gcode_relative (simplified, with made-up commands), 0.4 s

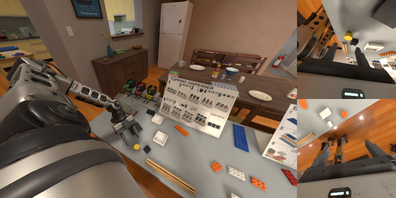R 271 -259 260, 0 0 -100, 0 -100 0, 110. L 245 324 80, 1 -64 -77, 100 1 0, 56. Base. Head 45 38. Camera 101 61 579, 56 56 -61, 71 -71 0

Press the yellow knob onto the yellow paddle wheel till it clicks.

T2 G91 G1 X0.5 Y-3.8 Z-7.7 A-0.5 B0.3 C0.0 S56.2
